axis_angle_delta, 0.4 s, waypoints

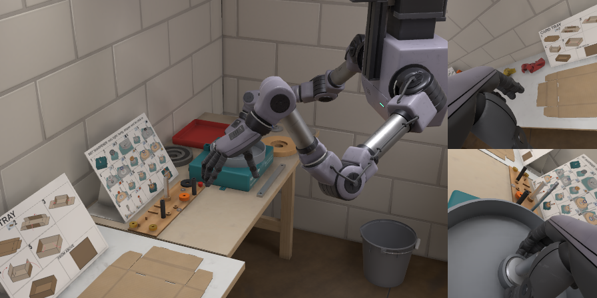R 436 -586 99, 0 0 -100, 87 50 0, 42, tips 15 13 124, 23 71 125, 5 70 125, -12 43 56, -28 40 51. L 593 425 527, 0 0 -100, -100 0 0, 96, tips 15 12 123, 26 -105 124, 5 -106 125, -16 -106 122, -40 -102 103. Base. Camera 759 1688 1202, -11 -90 -43, -99 12 -1

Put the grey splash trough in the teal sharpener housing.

right position: 0.0 0.0 -0.1; rotation: -0.78 0.50 -0.37 0.1; gripper: 5.5; thumb: 0.0 -0.6 0.0; index: 0.1 0.9 0.0; middle: 0.0 1.1 0.0; ring: 0.0 -0.1 0.3; little: 0.0 -0.1 0.2
left position: 0.0 0.0 0.0
base: 0.1 -0.1 0.0
